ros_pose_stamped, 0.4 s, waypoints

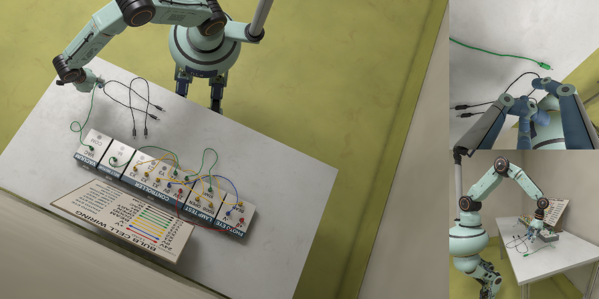R 234 -429 93, -22 12 -97, -94 24 24, 34, tips 0 29 102, 20 12 146, -20 11 147. Base. Camera 904 15 1531, -31 8 -95, -9 99 11
pose: {position: {x: 0.2336, y: -0.4287, z: 0.0928}, orientation: {x: 0.606, y: -0.786, z: -0.114, w: 0.050}}
gripper: {position: 0.0340}
thumb: {thumb_x: 0.0000, thumb_y: 0.0287, thumb_z: 0.1021}
index: {index_x: 0.0201, index_y: 0.0119, index_z: 0.1461}
middle: {middle_x: -0.0199, middle_y: 0.0114, middle_z: 0.1465}
base: {forward: 0.0000, left: 0.0000, turn_left: 0.000}

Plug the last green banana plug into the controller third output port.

pose: {position: {x: 0.1857, y: -0.4385, z: 0.0725}, orientation: {x: 0.576, y: -0.772, z: -0.222, w: 0.154}}
index: {index_x: 0.0206, index_y: 0.0125, index_z: 0.1464}
middle: {middle_x: -0.0200, middle_y: 0.0114, middle_z: 0.1465}
base: {forward: 0.0000, left: 0.0002, turn_left: 0.000}
